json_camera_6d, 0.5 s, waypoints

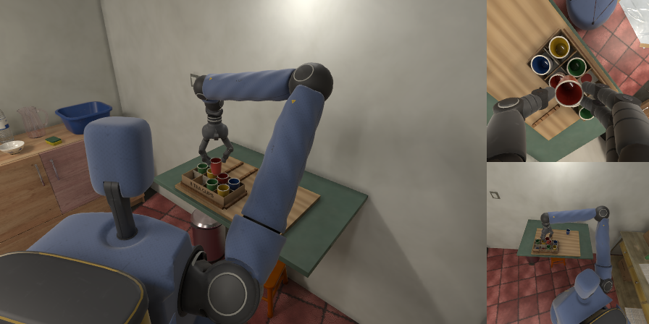R -122 -14 1256, -1 87 49, -100 3 -8, 44, tips 0 -33 176, 15 33 178, -15 34 178. Camera 803, 2 -87 -49
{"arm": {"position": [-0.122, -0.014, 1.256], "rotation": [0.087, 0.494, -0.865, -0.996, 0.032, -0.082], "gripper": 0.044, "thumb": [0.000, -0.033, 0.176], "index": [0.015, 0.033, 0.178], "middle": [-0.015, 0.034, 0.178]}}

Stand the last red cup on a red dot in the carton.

{"arm": {"position": [-0.190, 0.004, 1.270], "rotation": [0.088, 0.496, -0.864, -0.996, 0.026, -0.086], "gripper": 0.030, "thumb": [0.000, -0.021, 0.173], "index": [0.015, 0.025, 0.176], "middle": [-0.015, 0.023, 0.176]}}
